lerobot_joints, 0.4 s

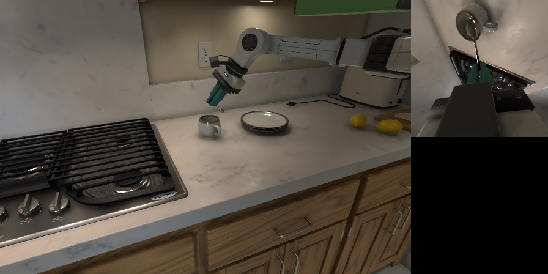R joints 42 81 -84 81 -94 61 -73, 953 100 169, 38 41 -83, -83 -23 -50, 8. Torso joints 494. Camera 262 389 401, 84 -31 -44, -36 -93 -2
{"j1.pos": 42.0, "j2.pos": 81.3, "j3.pos": -84.0, "j4.pos": 81.4, "j5.pos": -94.1, "j6.pos": 60.6, "j7.pos": -72.5, "grip.pos": 8, "t1.pos": 493.7}

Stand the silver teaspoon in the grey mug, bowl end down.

{"j1.pos": 38.3, "j2.pos": 78.7, "j3.pos": -80.7, "j4.pos": 73.6, "j5.pos": -93.1, "j6.pos": 55.6, "j7.pos": -63.5, "grip.pos": 0, "t1.pos": 493.7}
